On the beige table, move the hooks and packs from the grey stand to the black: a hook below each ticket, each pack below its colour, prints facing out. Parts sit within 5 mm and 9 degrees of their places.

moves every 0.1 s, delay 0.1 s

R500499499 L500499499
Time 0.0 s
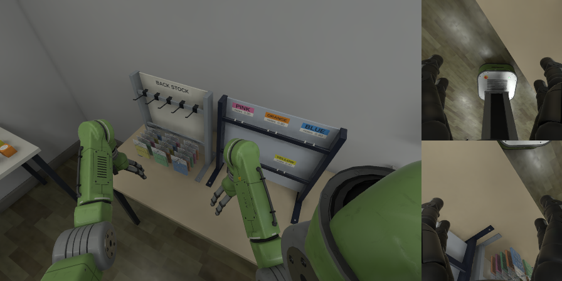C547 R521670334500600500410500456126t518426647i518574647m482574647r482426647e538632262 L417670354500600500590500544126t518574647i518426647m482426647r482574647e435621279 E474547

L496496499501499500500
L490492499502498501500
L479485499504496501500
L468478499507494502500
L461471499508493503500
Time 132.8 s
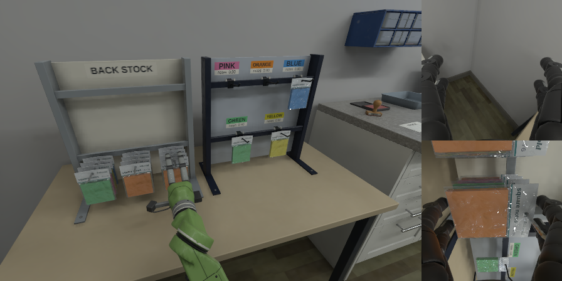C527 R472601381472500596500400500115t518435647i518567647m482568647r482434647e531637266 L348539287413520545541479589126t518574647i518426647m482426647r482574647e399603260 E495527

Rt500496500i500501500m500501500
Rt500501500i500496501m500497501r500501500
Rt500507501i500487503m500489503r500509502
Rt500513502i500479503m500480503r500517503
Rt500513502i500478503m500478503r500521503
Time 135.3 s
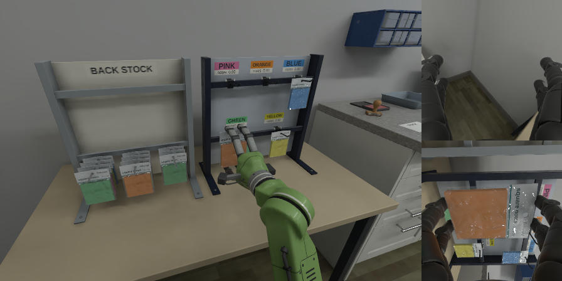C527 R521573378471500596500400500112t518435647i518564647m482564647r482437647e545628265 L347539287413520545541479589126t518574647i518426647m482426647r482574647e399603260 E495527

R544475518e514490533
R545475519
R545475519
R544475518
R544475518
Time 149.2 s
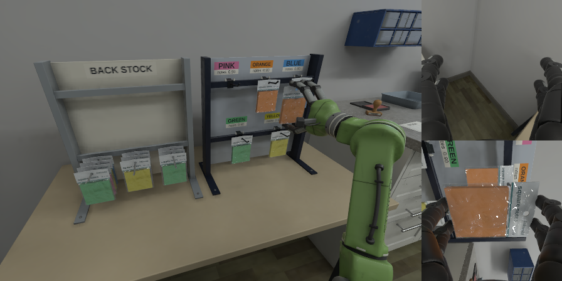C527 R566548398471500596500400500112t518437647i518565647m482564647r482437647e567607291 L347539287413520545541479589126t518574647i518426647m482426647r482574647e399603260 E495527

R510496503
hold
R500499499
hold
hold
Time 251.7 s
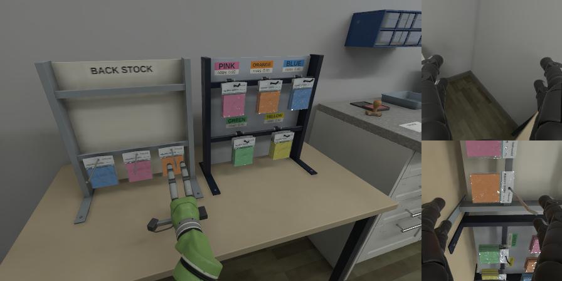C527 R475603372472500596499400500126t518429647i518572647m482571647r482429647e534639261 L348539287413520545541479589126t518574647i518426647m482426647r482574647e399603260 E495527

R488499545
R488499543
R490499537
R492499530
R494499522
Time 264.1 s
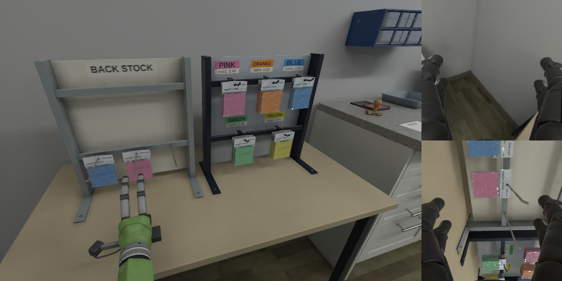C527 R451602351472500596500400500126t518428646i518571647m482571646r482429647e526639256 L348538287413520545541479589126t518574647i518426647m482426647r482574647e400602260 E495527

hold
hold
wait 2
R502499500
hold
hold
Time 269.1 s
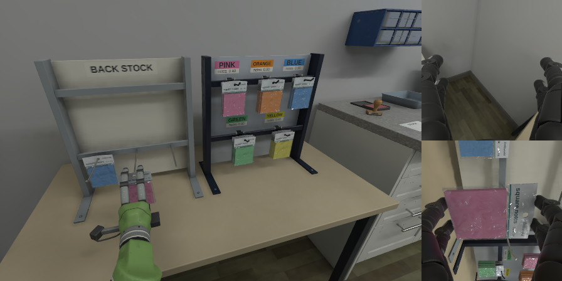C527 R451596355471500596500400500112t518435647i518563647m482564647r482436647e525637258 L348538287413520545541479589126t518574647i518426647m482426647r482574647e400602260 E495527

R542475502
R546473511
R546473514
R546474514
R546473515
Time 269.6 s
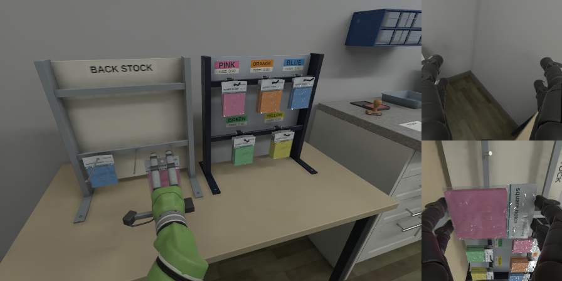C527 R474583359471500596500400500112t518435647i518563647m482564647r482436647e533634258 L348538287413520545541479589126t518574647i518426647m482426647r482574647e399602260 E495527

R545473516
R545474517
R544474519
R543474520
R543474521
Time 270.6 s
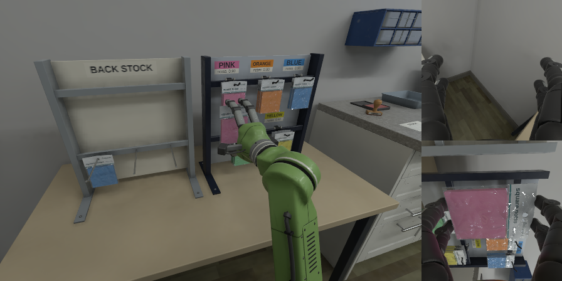C527 R519557380472500596500400500112t518435647i518563647m482564647r482436647e543620277 L348538287413520545541479589126t518574647i518426647m482426647r482574647e399602260 E495527

R536478519
R527483514
R518489508
R510494503
hold
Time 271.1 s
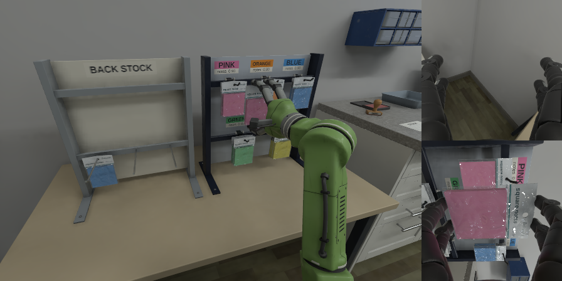C527 R535546390472500596500400500112t518435647i518563647m482564647r482436647e551610287 L347538287413520545541479589126t518574647i518426647m482426647r482574647e399602260 E495527

hold
hold
Rm500480502r500522502
R499500500
R494499503
R487499508500499501500
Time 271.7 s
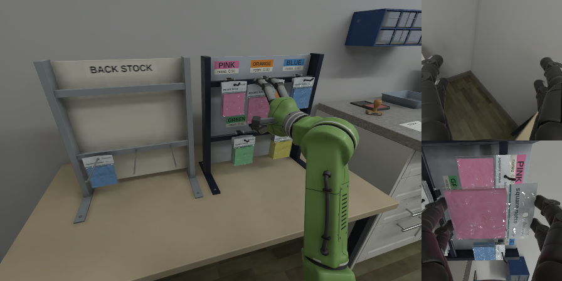C527 R535546390472500596500400500112t518435647i518563647m482564647r482436647e551610287 L347538287413520545541479589126t518574647i518426647m482426647r482574647e399602260 E495527

R479499513499499501500
R476500517499499501500
R480500517
R487499516
R493499516
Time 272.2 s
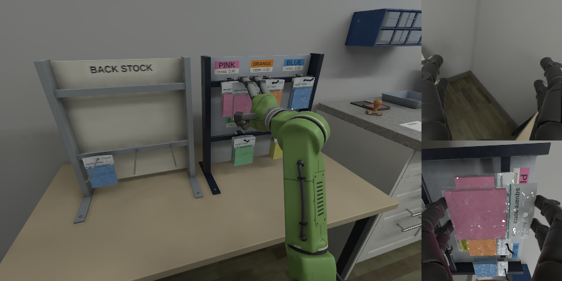C527 R524547399470501596501400501112t518435647i518563647m482564647r482436647e545607293 L348538287413520545541479589126t518574647i518426647m482426647r482574647e399602260 E495527

R495499515
R497501512
R498504510
R498505509
R498505509
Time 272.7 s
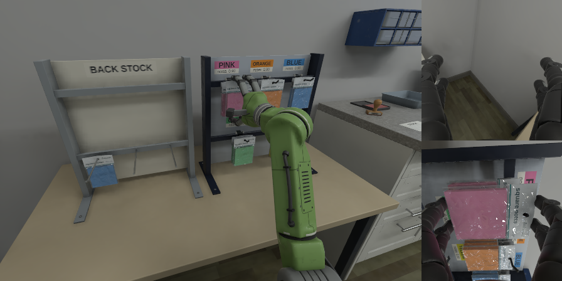C527 R522548407470501596501400501112t518435647i518563647m482564647r482436647e544605296 L347538287413520545541479589126t518574647i518426647m482426647r482574647e399602260 E495527

R498503509
R498502508
R499501506
R500501504t500509502i500484503m500485503r500517503
Rt500503501i500495501m500495501r500506501
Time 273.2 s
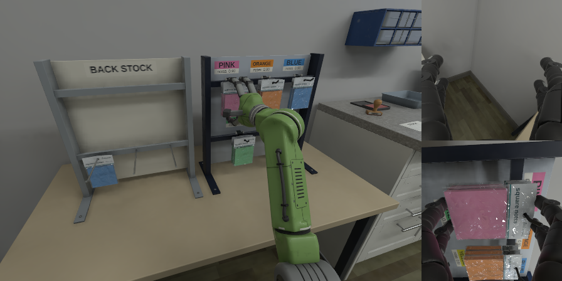C527 R520550411470501596501400501112t518435647i518563647m482564647r482436647e543605298 L347538287413520545541479589126t518574647i518426647m482426647r482574647e399602260 E495527

Rt500499500i500501500m500501500r500499500
R501499499t500499500i500501500m500501500r500499500
Rt500499500i500502500m500501500r500499500
Rt500498500i500502500m500502500r500498500
Rt500495500i500505500m500505500r500495500
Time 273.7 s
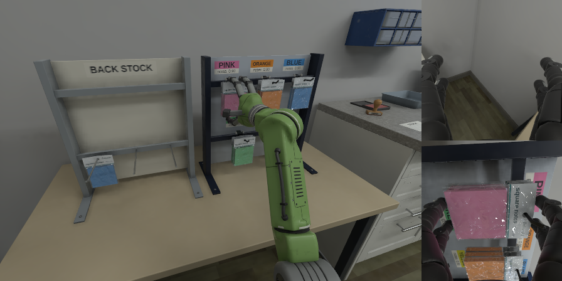C527 R520550412470500596501400501118t518432647i518566647m482566647r482434647e543605298 L347538287413520545541479589126t518574647i518426647m482426647r482574647e399602260 E495527

Rt500496500r500495500
Ri500503500r500497500
Rm500501500
hold
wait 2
R503499491
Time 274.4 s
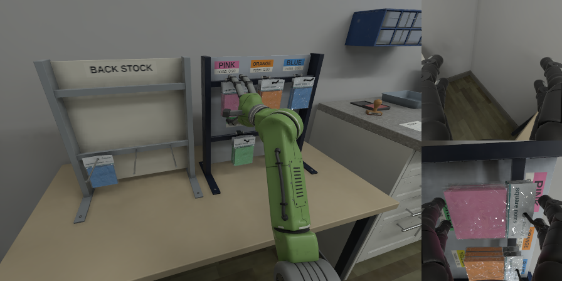C527 R520550412470500596501400501126t518428647i518571647m482572646r482428646e543605298 L347538287413520545541479589126t518574647i518426647m482426647r482574647e399602260 E495527

R506498482
R509498471
R511498462
R508501455
R500506453
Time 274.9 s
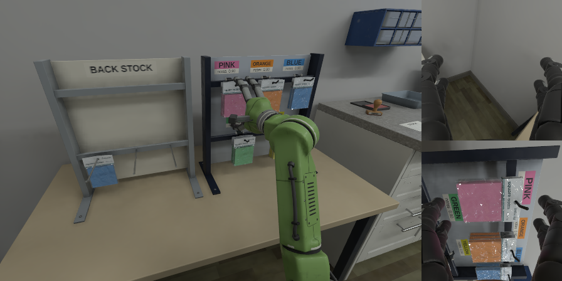C527 R524549395471500596501400500126t518428647i518571647m482572646r482428646e545611289 L347538287413520545541479589126t518574647i518426647m482426647r482574647e399602260 E495527

R483513458
R468519466
R461521470
R459522471500500499500
R459522471500501499500
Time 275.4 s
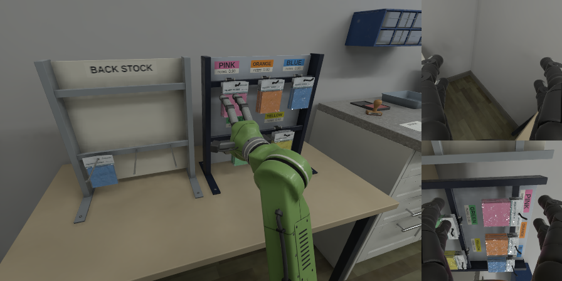C527 R508559376471500596501400501126t518428647i518571647m482572646r482428646e539622273 L347538287413520545541479589126t518574647i518426647m482426647r482574647e399602260 E495527

R459522471
R459522473
R458523476501500500500
R456523479
R455522481
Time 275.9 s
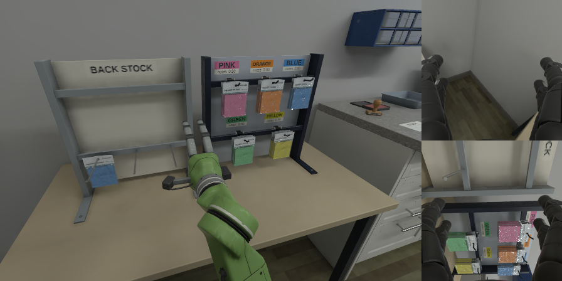C527 R484572362472500596500400500126t518428647i518571647m482572646r482428646e532630262 L348538287413520545541479589126t518574647i518426647m482426647r482574647e399602260 E495527

R455522483
R454523485
R454523485
R454523485
R454522485
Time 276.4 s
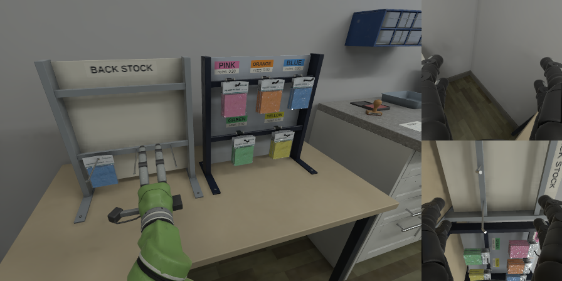C527 R458585354472500596500400500126t518428647i518571647m482572646r482428646e524634259 L348538287413520545541479589126t518574647i518426647m482426647r482574647e399602260 E495527

R454522484
R454522484
R455522485
R457522486
R461520487
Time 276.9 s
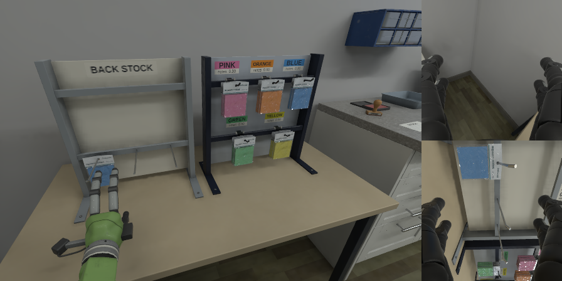C527 R433597346472499596500400500126t518428647i518571647m482572646r482428646e512634258 L348538287413520545541479589126t518574647i518426647m482426647r482574647e400602260 E495527

R471514489
R482508493
R492504496
hold
hold
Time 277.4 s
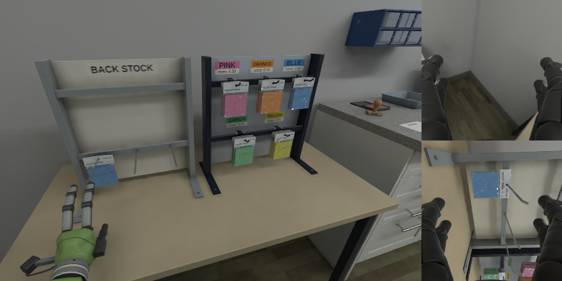C527 R423602343472499596500400500126t518428647i518571647m482572646r482428646e507633258 L348538287413520545541479589126t518574647i518426647m482426647r482574647e400602260 E495527

hold
R499499506
R497499513
R494499523
R491499533
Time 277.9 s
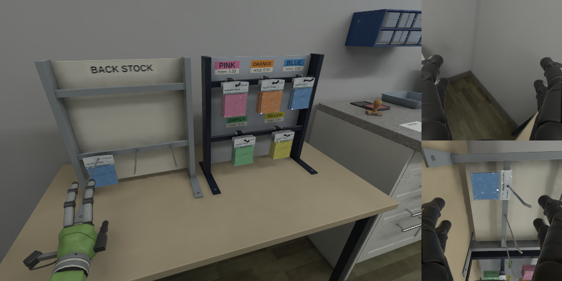C527 R422602349472499596500400500126t518428647i518571647m482572646r482428646e505631261 L348538287413520545541479589126t518574647i518426647m482426647r482574647e400602260 E495527

R489499540
R488499543
R488499544
R488499544499499500500
R490499538
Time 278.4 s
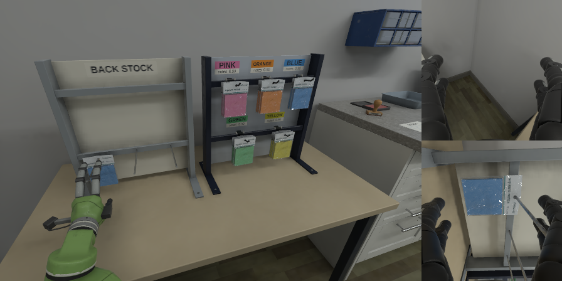C527 R415602373472500596500400500126t518428647i518571647m482572646r482428646e496622274 L348538287413520545541479589126t518574647i518426647m482426647r482574647e400602260 E495527

R492498531
R494499523
R497499515
R499499507
hold
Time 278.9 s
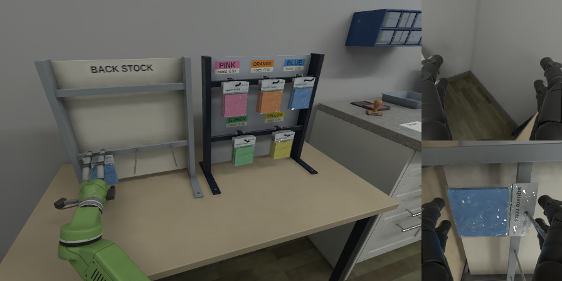C527 R411602384472500596500400500126t518428647i518571647m482572646r482428646e492615281 L348538287413520545541479589126t518574647i518426647m482426647r482574647e400602260 E495527

hold
Rt500502499i500497500m500497500r500503500
Rt500508499i500495500m500494500r500505500
R501499500t500506500i500495500r500505500
Ri500495500m500495500r500505500
Rt500502500i500501500m500501500r500505500
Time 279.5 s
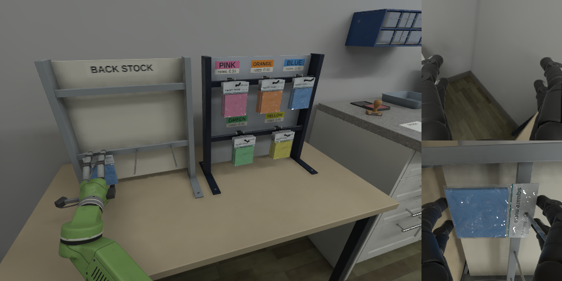C527 R411602385472500596500400500116t518434647i518566646m482566646r482434647e492615281 L348538287413520545541479589126t518574647i518426647m482426647r482574647e400602260 E495527

hold
R501499499t500503500r500499500
Rt500501501i500493502m500492502r500505501
Rt500506502i500484503m500484503r500513502
Rt500512502i500477503m500477503r500522502
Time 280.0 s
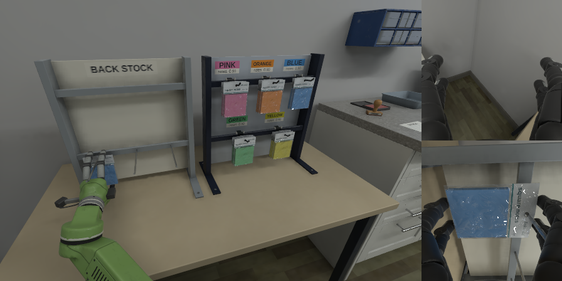C527 R411602385472500596500400500114t518436647i518566647m482566647r482437647e492615281 L348538287413520545541479589126t518574647i518426647m482426647r482574647e400602260 E495527

Rt500514502r500523503
hold
hold
R502498496r500522502
R503496491
R506496482
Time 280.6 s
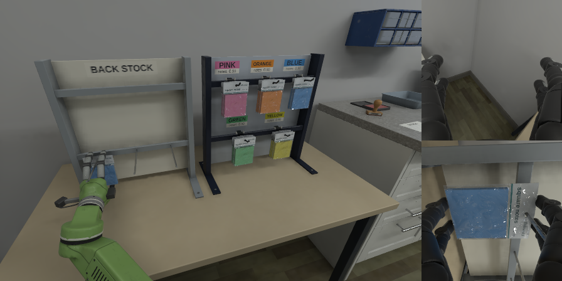C527 R411602384472501596500400501112t518437647i518565647m482565647r482437647e492615281 L348538287413520545541479589126t518574647i518426647m482426647r482574647e400602260 E495527

R509496473
R511496466
R512496463
R512496462
R512496463
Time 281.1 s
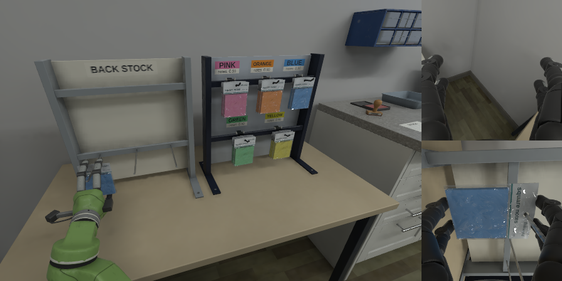C527 R416600367471501596500400501112t518437647i518565647m482565647r482437647e499625270 L348538287413520545541479589126t518574647i518426647m482426647r482574647e400602260 E495527

R511495465
R510494468
R510492469
R513490470
R526488480
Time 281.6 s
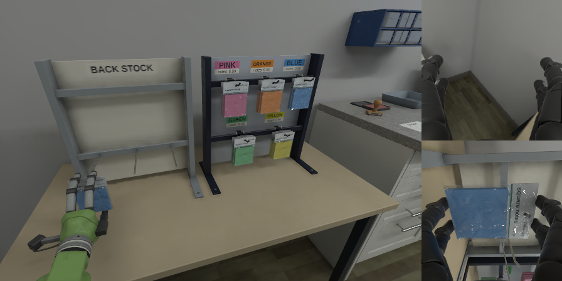C527 R422597349471501596500400501112t518437647i518565647m482565647r482437647e505631261 L348538287413520545541479589126t518574647i518426647m482426647r482574647e400602260 E495527

R540485493
R549484505
R552485513
R552485516
R552484516
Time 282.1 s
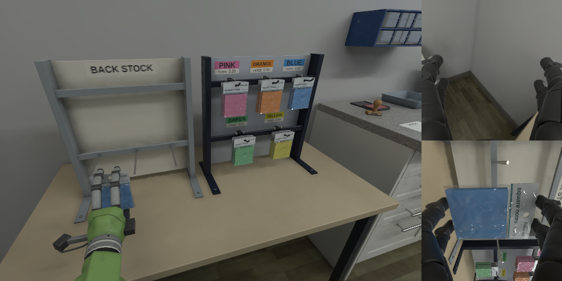C527 R444590350471501596500400501112t518437647i518565647m482565647r482437647e519635259 L348538287413520545541479589126t518574647i518426647m482426647r482574647e399602260 E495527

R553484515501500500500
R553485515
R552485515
R552485516
R552485516
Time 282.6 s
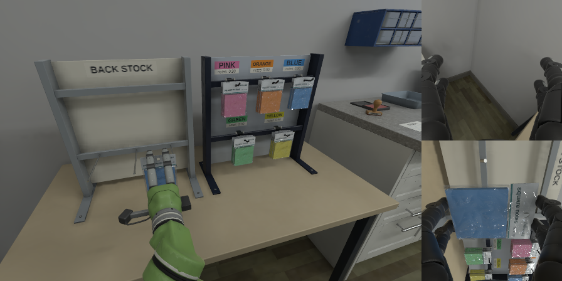C527 R470583358470500596500400500112t518437647i518565647m482565647r482437647e530636259 L348538287413520545541479589126t518574647i518426647m482426647r482574647e399602260 E495527

R552485516
R552485517
R551485518
R551486518
R551486519
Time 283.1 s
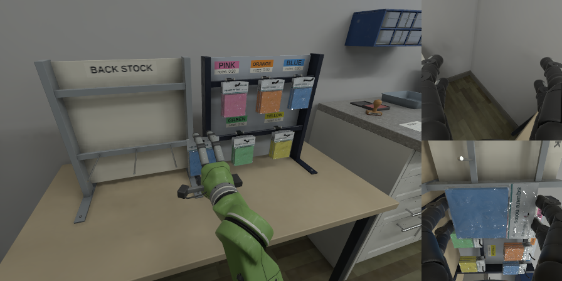C527 R498575367470500596500400500112t518437647i518565647m482565647r482437647e539633261 L348538287413520545541479589126t518574647i518426647m482426647r482574647e399602260 E495527

R550485519
R550485519
R551485519
R551486520
R550485520
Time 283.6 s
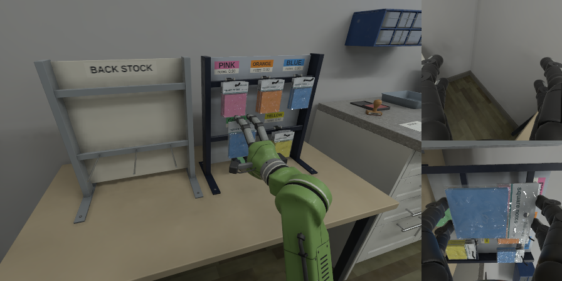C527 R525568378471500596500400500112t518437647i518565647m482565647r482437647e547628270 L347538287413520545541479589126t518574647i518426647m482426647r482574647e399602260 E495527

R550485519
R551485519
R551486519
R550486519
R550486519
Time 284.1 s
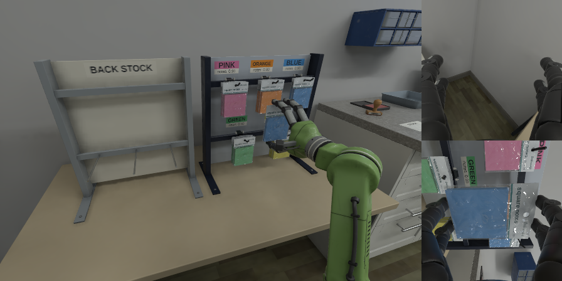C527 R555559390470500596500400500112t518437647i518565647m482565647r482437647e561617283 L347538287413520545541479589126t518574647i518426647m482426647r482574647e399602260 E495527

R550485519
R551485519
R550485519
R549486519
R547487518500501500500
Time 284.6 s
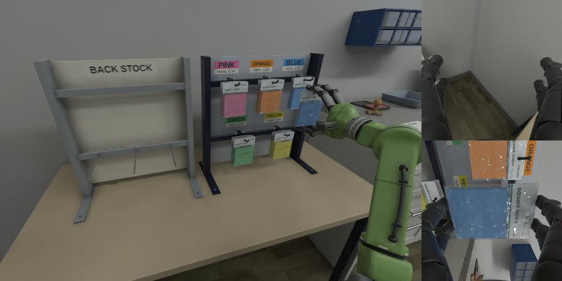C527 R580552400470500595500400500112t518437647i518565647m482565647r482437647e574606292 L347538287413520545541479589126t518574647i518426647m482426647r482574647e399602260 E495527

R544488516
R533490512
R520493508
R509497504
R502499500
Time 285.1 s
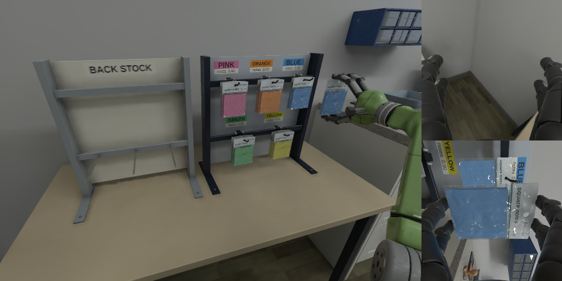C527 R600547408470500596500400500112t518437647i518565647m482565647r482437647e585594298 L347538287413520545541479589126t518574647i518426647m482426647r482574647e399602260 E495527

hold
R499499499
hold
hold
R499499499
R498499499
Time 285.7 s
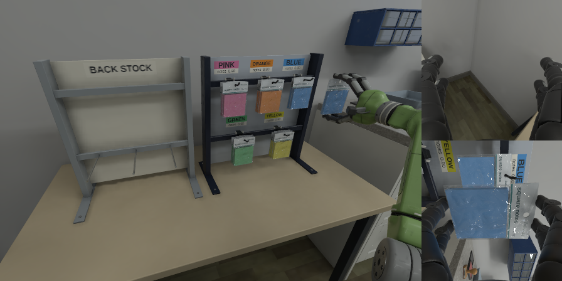C527 R601547409471500596500400500112t518437647i518565647m482565647r482437647e585594298 L347538287413520545541479589126t518574647i518426647m482426647r482574647e399602260 E495527

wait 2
Rt500512502r500523503
hold
R496499501500499500500
R490499505
R482499510499498500500
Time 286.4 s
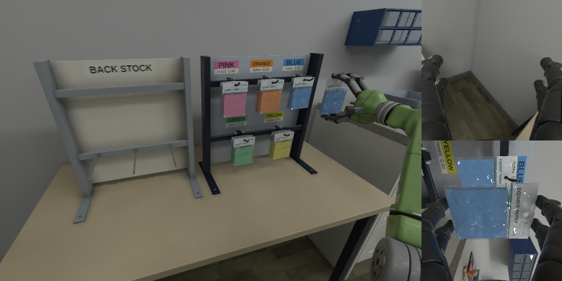C527 R598547410470500595500400500112t518436647i518565647m482564647r482437647e584594299 L347538287413520545541479589126t518574647i518426647m482426647r482574647e399602260 E495527

R475499515499498500500
R476499517
R483499517500499500500
R489499516
R493500516
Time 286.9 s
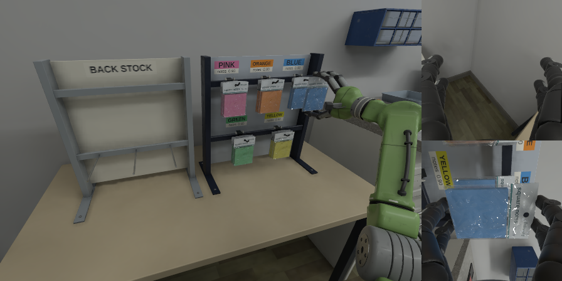C527 R589547419467501595500400501112t518436647i518565647m482564647r482437647e580591303 L347538287413520545541479589126t518574647i518426647m482426647r482574647e399602260 E495527

R495500514
R497502511
R497503509
R497505509
R497504509
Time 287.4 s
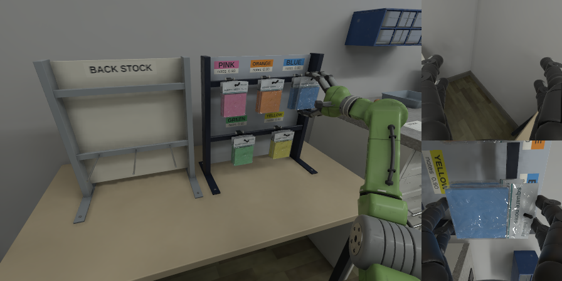C527 R586549427467501595500400501112t518436647i518565647m482564647r482437647e579588308 L347538287413520545541479589126t518574647i518426647m482426647r482574647e399602260 E495527

R497503508
R498501506
R498500505
R499501503t500506501i500490502m500490502r500512502
Rt500499500i500500501m500500501r500500501
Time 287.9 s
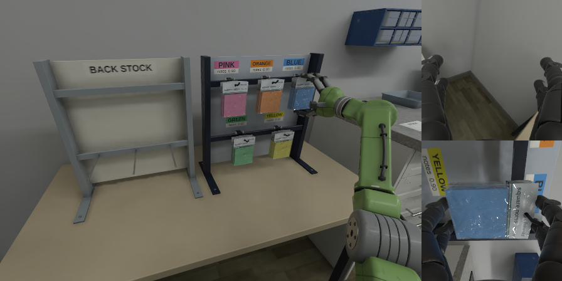C527 R585550430468501595500400501112t518436647i518565647m482564647r482437647e578587309 L347538287413520545541479589126t518574647i518426647m482426647r482574647e399602260 E495527

R500499499i500501500m500501500r500499500
Rt500498500i500501500m500501500r500499500
Rt500498500i500501500m500501500r500499500
Rt500498500i500502500m500502500r500498500
Rt500495500i500505500m500505500r500494500
Ri500503500m500503500r500495500
Rm500502500
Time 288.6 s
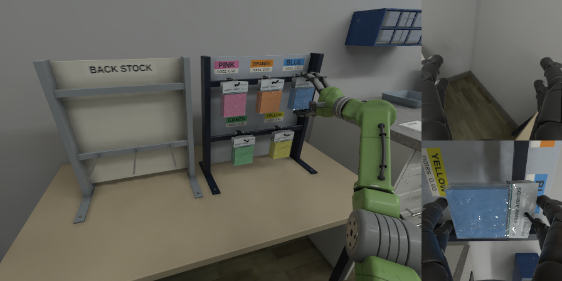C527 R585550431468501595500400501122t518431647i518570647m482570646r482432647e578587310 L347538287413520545541479589126t518574647i518426647m482426647r482574647e399602260 E495527

hold
hold
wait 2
R502499492
R504498484
R508498473
